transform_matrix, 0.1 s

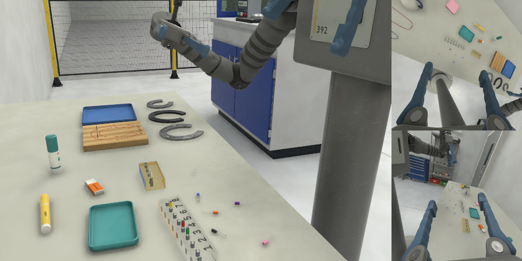R 387 -240 1090, 13 99 -8, 91 -9 41, 111. L 378 195 1157, 37 -23 -90, 16 -94 30, 124. Camera 753 625 1202, -39 -85 -36, -91 42 0
right matrix: -0.394 0.909 0.134 0.387 0.124 -0.091 0.988 -0.240 0.911 0.406 -0.077 1.090; gripper: 0.111
left matrix: 0.916 0.158 0.370 0.378 0.255 -0.939 -0.230 0.195 0.311 0.305 -0.900 1.157; gripper: 0.124

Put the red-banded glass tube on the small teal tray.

right matrix: -0.333 0.926 0.179 0.407 0.181 -0.124 0.976 -0.192 0.925 0.357 -0.126 1.076; gripper: 0.071
